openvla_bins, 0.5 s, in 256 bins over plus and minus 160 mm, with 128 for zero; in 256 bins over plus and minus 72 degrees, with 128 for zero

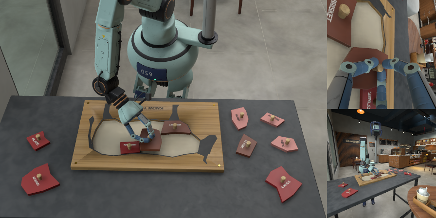R -49 99 1450, 64 77 6, -35 36 -87, 12, tips 0 -15 146, 8 5 144, -14 8 146. Base. Camera 1194, 0 -67 -74

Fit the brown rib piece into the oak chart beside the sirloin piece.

129 131 131 131 128 131 1 128 128 128 128 128 128 128 128 128 128 128 128
